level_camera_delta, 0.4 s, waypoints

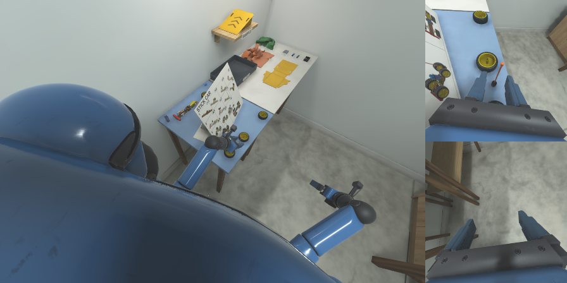R 558 740 158, 17 83 53, 86 14 -49, 94. L 147 695 404, 65 64 41, 53 0 -85, 41. Base. Camera 1556, 0 86 51, 100 0 0

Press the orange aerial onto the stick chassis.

R500500500 L508532506500501500500 B500500500
